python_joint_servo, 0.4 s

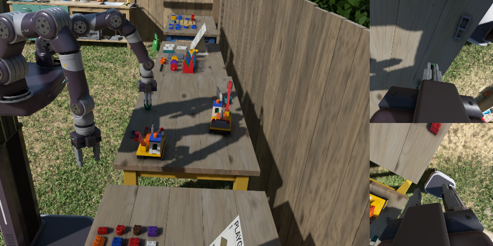R joints 20 24 44 104 2 9 26, 343 -289 982, 0 1 -100, -75 -67 0, 56. L joints 20 64 6 82 0 28 -98, 493 349 938, 0 0 -100, -98 -21 0, 6. Torso joints 871. Base. Camera 680 -1305 1677, 1 89 -46, 100 1 4
right.servo_j([0.348, 0.414, 0.764, 1.810, 0.036, 0.157, 0.460])
right.gripper.move(0.056)
left.servo_j([0.353, 1.114, 0.105, 1.440, -0.006, 0.482, -1.702])
left.gripper.move(0.006)
torso.move(0.871)
base.move(0.000, 0.000, 0.000)

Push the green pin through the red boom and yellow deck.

right.servo_j([0.337, 0.400, 0.768, 1.828, 0.022, 0.146, 0.484])
left.servo_j([0.364, 1.111, 0.107, 1.445, 0.003, 0.477, -1.722])
left.gripper.move(0.000)
base.move(-0.009, 0.018, -0.001)
